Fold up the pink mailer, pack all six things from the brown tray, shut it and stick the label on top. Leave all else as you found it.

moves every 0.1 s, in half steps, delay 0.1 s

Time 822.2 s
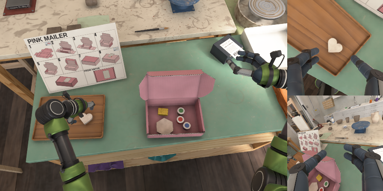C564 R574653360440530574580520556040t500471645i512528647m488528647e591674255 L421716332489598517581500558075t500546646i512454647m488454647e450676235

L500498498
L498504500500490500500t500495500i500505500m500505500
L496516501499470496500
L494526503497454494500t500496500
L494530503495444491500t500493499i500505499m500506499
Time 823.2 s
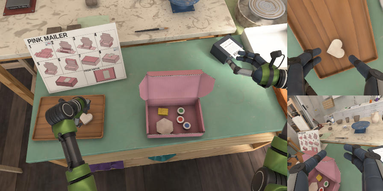C564 R574653360440530574580520556040t500471645i512528647m488528647e591674255 L419726334490599504533499595065t500542646i512460647m488459647e452677235

L494546503497446494500
L496552501497456496500
L496552499498474498500
L498540500t500495500i500505500m500505500
hold
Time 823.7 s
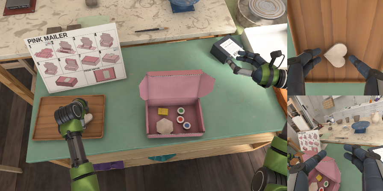C564 R574653360440530574580520556040t500471645i512528647m488528647e591674255 L418736334493600500505501600065t500542646i512460647m488459647e452676236

L500506498t500495500i500505500m500505500
L500506498502500500500t500495500i500505500
Lt500495500i500505500m500505500
Lt500495500i500505500
Lt500495500i500505500
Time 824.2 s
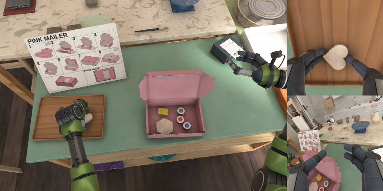C564 R575653360440530574580520556040t500471645i512528647m488528647e591674255 L418737334493600500504501600053t500534646i512467647m488460646e452676236

Lt500495500i500506500
Lt500495500i500506500m500501500
Lt500494500i500506500
Lt500489497i500507498m500509499
Lt500478492i500516495m500520497
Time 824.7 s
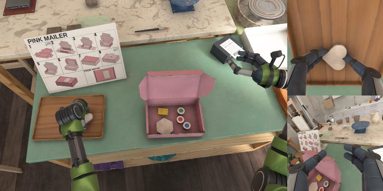C564 R575653360440530574580520556040t500471645i512528647m488528647e591674255 L418737335493600500504500600046t500529646i512473647m488459646e452676236

Lt500469486i500524491m500530494
Lt500473488i500524491
L500504498t500473488i500526490m500531493
hold
hold
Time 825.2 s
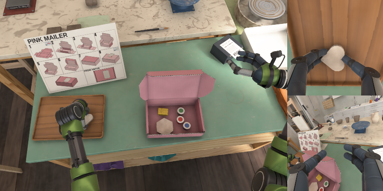C564 R574653360440530574580520556040t500471645i512528647m488528647e591674255 L418738334493600500504501600039t500524643i512474646m488461646e452676236

L500494498
L500478498
L500432498
L506390499502504500500
L529380496500520500500
L554400491500538500500
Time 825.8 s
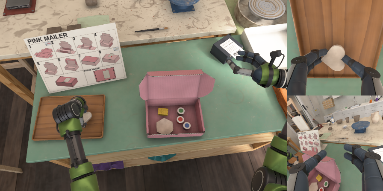C564 R574653361440530574580520556040t500471645i512528647m488528647e591674255 L418728335493600501505500600038t500524643i512475646m488462646e452676236

L574436492500554500500
L586468491500562500500
L590488492498564500500
L592492492498564500500
L590492492498564498500
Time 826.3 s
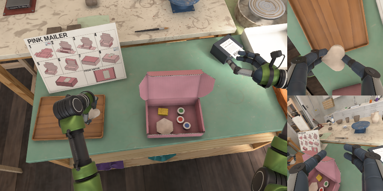C564 R574653360440530574580520556040t500471645i512528647m488528647e591674255 L434714333493600503542500591038t500524643i512475646m488462646e455677234

L590492492500566498500
L590492490500566498500
L590492490500566498500
L590492492500564498500
L590492492500564498500
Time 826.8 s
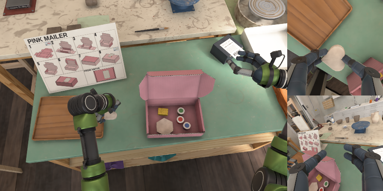C564 R574653360440530574580520556040t500471645i512528647m488528647e591674255 L454713332495600506580500559038t500524643i512475646m488462646e459677235

L590492492498564500500
L596492490498562500500
L612496489498554498500
L629498485500542498500
L642500480500526498500
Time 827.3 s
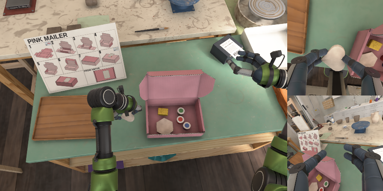C564 R574653360440530574580520556040t500471645i512528647m488528647e591674255 L476712330498600507599500515038t500524643i512475646m488462646e464676239

L646504479t500474489i500526490
L644514479
L634532479
L597570485
L556602489
